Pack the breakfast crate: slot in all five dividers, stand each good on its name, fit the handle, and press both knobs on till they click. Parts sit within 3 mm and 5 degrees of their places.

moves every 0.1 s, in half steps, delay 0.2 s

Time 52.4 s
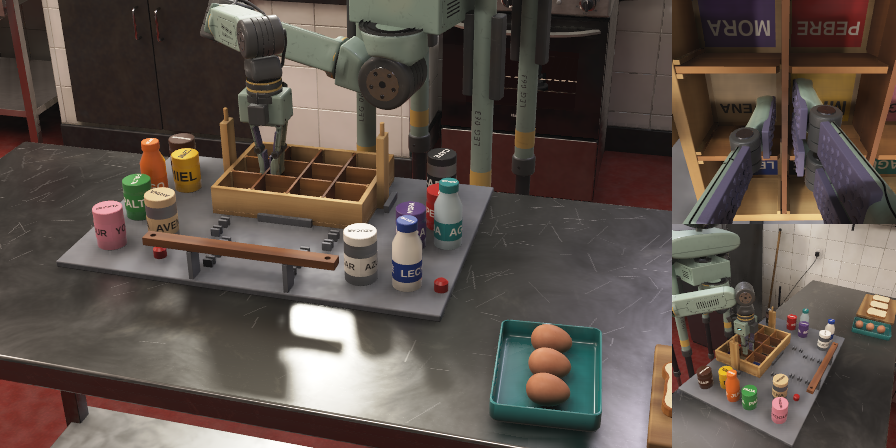C528 R459704686501600500595499469012e435661771

R484436468500506500540
R468436459500514500539
R454446459500520500500
R439462466500526502500
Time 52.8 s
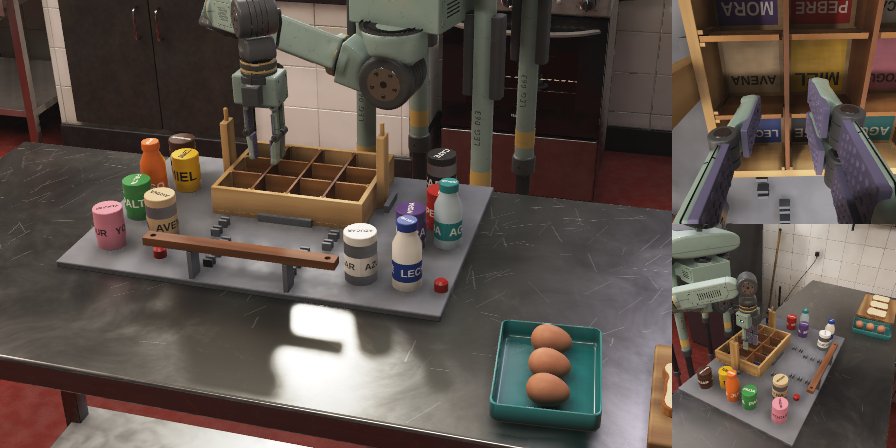C528 R456692681501600500594499466038e435655768

R426476471500532502500
R422484475500536500500e503480485
R419486480500538502500
R424488485500538502500
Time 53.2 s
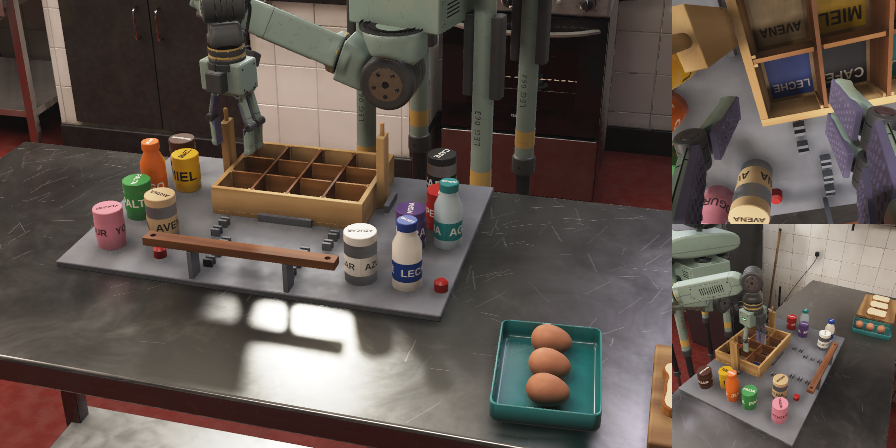C528 R442684674501600500585499447064e436649761

R423488487498538502500
R421488490498538502500
R419488490500538502500
R417494491500536502500
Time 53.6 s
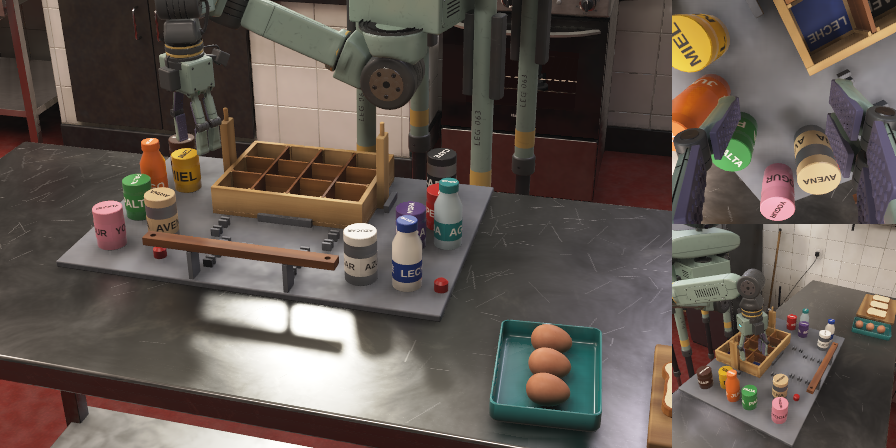C528 R426681670501600500566499425064e436646757

R413504489500534502500
R423520489500528502500
R443540490500520502500
R466550494498510502500
